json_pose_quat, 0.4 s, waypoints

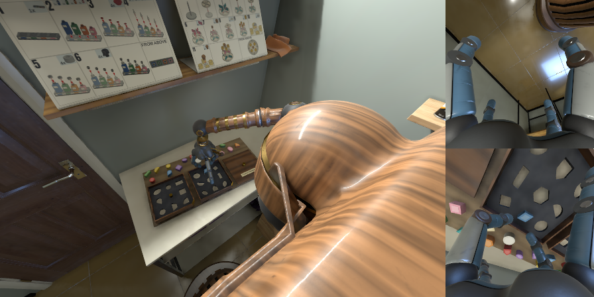R 570 -421 79, 0 0 -100, 47 89 0, 48, tips 0 -34 179, 143 0 160, 0 34 179, -144 0 160. L 88 613 264, 0 0 -100, 0 -100 0, 195, tips 0 110 179, 110 0 179, 0 -110 179, -110 0 179. Base. Head -47 47. Camera 89 -58 855, 46 -50 -73, -73 -68 0
{"right": {"position": [0.570, -0.421, 0.079], "rotation": [0.001, 0.240, 0.971, 0.001], "gripper": 0.048, "thumb": [0.000, -0.034, 0.179], "index": [0.143, 0.000, 0.160], "middle": [0.000, 0.034, 0.179], "ring": [-0.144, 0.000, 0.160]}, "left": {"position": [0.088, 0.613, 0.264], "rotation": [0.000, 1.000, 0.000, -0.001], "gripper": 0.195, "thumb": [0.000, 0.110, 0.179], "index": [0.110, 0.000, 0.179], "middle": [0.000, -0.110, 0.179], "ring": [-0.110, 0.000, 0.179]}, "base": [0.000, 0.000, 0.000], "head": [-0.819, 0.821]}

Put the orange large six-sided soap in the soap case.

{"right": {"position": [0.686, -0.497, 0.070], "rotation": [0.003, 0.311, 0.951, 0.001], "gripper": 0.053, "thumb": [0.000, -0.036, 0.179], "index": [0.145, 0.000, 0.158], "middle": [0.000, 0.037, 0.179], "ring": [-0.145, 0.000, 0.158]}, "left": {"position": [0.089, 0.612, 0.264], "rotation": [0.000, 1.000, 0.000, -0.002]}, "head": [-0.818, 0.821]}
